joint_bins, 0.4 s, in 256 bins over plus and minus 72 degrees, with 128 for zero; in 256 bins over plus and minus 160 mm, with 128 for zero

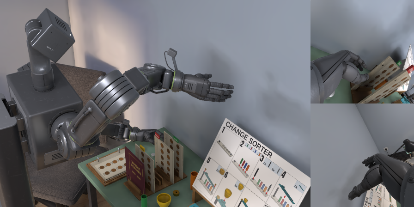R joints -6 142 24 134 -127 76 12, 509 -284 1395, 96 9 -27, 11 -99 5, 81, tips 13 -10 103, 18 89 104, 3 90 105, -11 90 102, -24 88 86. L joints 20 14 -4 37 124 -60 -38, 543 169 839, 12 -99 -7, -99 -12 0, 15, tips 13 -26 104, 20 -53 105, 5 -53 105, -8 -34 55, -18 -33 50. Torso joints 829. Base. Camera -261 -1368 2208, 38 74 -56, 89 -46 -2

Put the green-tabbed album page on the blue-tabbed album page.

128 128 128 128 128 128 128 255 128 128 128 128 128 128 128 128 128 128 128 128 128 128 128 128 127 128 128 128 129 128 47 128 128 128 128 128 128 128 128 128 128 128 128 128 128 128 128 128 128 128
